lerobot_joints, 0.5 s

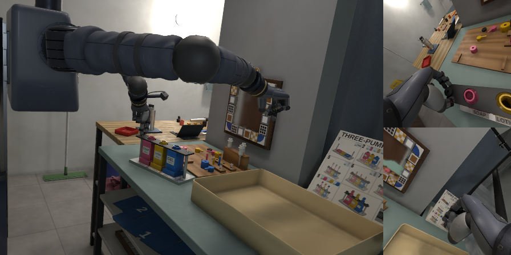R joints 95 62 -99 96 41 -40 62, 688 -331 296, 43 1 -90, 90 -1 43, 0, tips 21 44 80, 18 47 124, 6 44 75, -10 40 66, -22 39 60. L joints 88 24 -110 119 61 -105 151, 433 120 133, 0 -1 -100, -59 -80 1, 29, tips 15 -25 124, 24 -69 125, 6 -69 125, -10 -41 64, -21 -39 58. Torso joints 788. Base. Camera -91 -1023 456, 54 81 -22, 84 -53 12
{"right_j1.pos": 95.4, "right_j2.pos": 61.6, "right_j3.pos": -99.1, "right_j4.pos": 96.4, "right_j5.pos": 40.9, "right_j6.pos": -39.9, "right_j7.pos": 61.8, "right_grip.pos": 0, "right_thumb_x.pos": 21.1, "right_thumb_y.pos": 43.7, "right_thumb_z.pos": 80.3, "right_index_x.pos": 17.7, "right_index_y.pos": 47.0, "right_index_z.pos": 124.3, "right_middle_x.pos": 5.8, "right_middle_y.pos": 43.7, "right_middle_z.pos": 74.6, "right_ring_x.pos": -10.3, "right_ring_y.pos": 40.2, "right_ring_z.pos": 65.8, "right_little_x.pos": -22.1, "right_little_y.pos": 39.0, "right_little_z.pos": 59.7, "left_j1.pos": 88.3, "left_j2.pos": 23.9, "left_j3.pos": -109.7, "left_j4.pos": 119.5, "left_j5.pos": 60.8, "left_j6.pos": -105.4, "left_j7.pos": 151.4, "left_grip.pos": 31, "left_thumb_x.pos": 15.3, "left_thumb_y.pos": -24.7, "left_thumb_z.pos": 124.0, "left_index_x.pos": 23.5, "left_index_y.pos": -68.8, "left_index_z.pos": 125.4, "left_middle_x.pos": 6.4, "left_middle_y.pos": -69.4, "left_middle_z.pos": 124.9, "left_ring_x.pos": -9.8, "left_ring_y.pos": -40.6, "left_ring_z.pos": 63.5, "left_little_x.pos": -21.4, "left_little_y.pos": -38.9, "left_little_z.pos": 57.8, "t1.pos": 787.8, "forward.pos": 0.0, "left.pos": 0.0, "turn_left.pos": 0.0}

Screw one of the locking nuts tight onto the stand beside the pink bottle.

{"right_j1.pos": 96.0, "right_j2.pos": 61.6, "right_j3.pos": -99.3, "right_j4.pos": 96.4, "right_j5.pos": 41.5, "right_j6.pos": -40.1, "right_j7.pos": 61.4, "right_grip.pos": 0, "right_thumb_x.pos": 21.1, "right_thumb_y.pos": 43.9, "right_thumb_z.pos": 80.0, "right_index_x.pos": 17.5, "right_index_y.pos": 47.7, "right_index_z.pos": 124.8, "right_middle_x.pos": 5.8, "right_middle_y.pos": 43.7, "right_middle_z.pos": 74.6, "right_ring_x.pos": -10.3, "right_ring_y.pos": 40.2, "right_ring_z.pos": 65.7, "right_little_x.pos": -22.5, "right_little_y.pos": 38.3, "right_little_z.pos": 60.0, "left_j1.pos": 94.4, "left_j2.pos": 17.1, "left_j3.pos": -114.3, "left_j4.pos": 109.1, "left_j5.pos": 81.5, "left_j6.pos": -103.7, "left_j7.pos": 172.0, "left_grip.pos": 31, "left_thumb_x.pos": 15.5, "left_thumb_y.pos": -25.0, "left_thumb_z.pos": 124.0, "left_index_x.pos": 23.5, "left_index_y.pos": -69.1, "left_index_z.pos": 125.4, "left_middle_x.pos": 6.6, "left_middle_y.pos": -69.6, "left_middle_z.pos": 124.9, "left_ring_x.pos": -9.8, "left_ring_y.pos": -40.7, "left_ring_z.pos": 65.4, "left_little_x.pos": -21.4, "left_little_y.pos": -39.0, "left_little_z.pos": 59.4, "t1.pos": 784.2, "forward.pos": -0.1, "left.pos": 0.0, "turn_left.pos": 0.0}
